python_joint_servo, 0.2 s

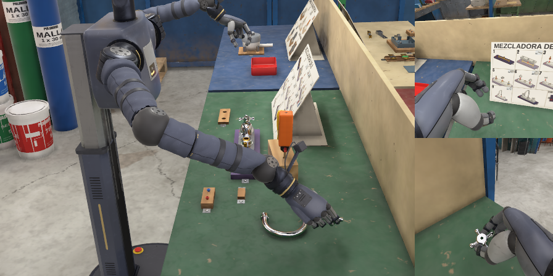R joints 70 63 -98 76 27 -28 131, 669 -478 64, 54 35 -77, 55 -84 0, 8, tips 15 31 124, 16 63 125, 6 45 63, -10 42 56, -22 42 51. L joints 106 114 -93 123 87 -57 49, 403 458 283, 24 -44 -87, -88 -48 0, 38, tips 15 -21 124, 23 -74 125, 6 -73 126, -10 -41 66, -21 -39 60. Torso joints 766. Base. Camera 498 -1589 838, -11 89 -43, 99 10 -6
right.servo_j([1.224, 1.104, -1.712, 1.323, 0.476, -0.485, 2.281])
right.gripper.move(0.008)
right.move_thumb(0.015, 0.031, 0.124)
right.move_index(0.016, 0.063, 0.125)
right.move_middle(0.006, 0.045, 0.063)
right.move_ring(-0.010, 0.042, 0.056)
right.move_little(-0.022, 0.042, 0.051)
left.servo_j([1.851, 1.992, -1.620, 2.152, 1.521, -1.003, 0.850])
left.gripper.move(0.038)
left.move_thumb(0.015, -0.021, 0.124)
left.move_index(0.023, -0.074, 0.125)
left.move_middle(0.006, -0.073, 0.126)
left.move_ring(-0.010, -0.041, 0.066)
left.move_little(-0.021, -0.039, 0.060)
torso.move(0.766)
base.move(0.000, 0.000, 0.000)

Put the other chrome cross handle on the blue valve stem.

right.servo_j([1.192, 1.182, -1.670, 1.594, 0.351, -0.632, 2.386])
right.gripper.move(0.000)
right.move_thumb(0.016, 0.043, 0.120)
right.move_index(0.017, 0.051, 0.121)
right.move_ring(-0.010, 0.042, 0.057)
right.move_little(-0.021, 0.042, 0.051)
left.move_thumb(0.016, -0.021, 0.124)
left.move_ring(-0.010, -0.040, 0.065)
left.move_little(-0.021, -0.039, 0.059)
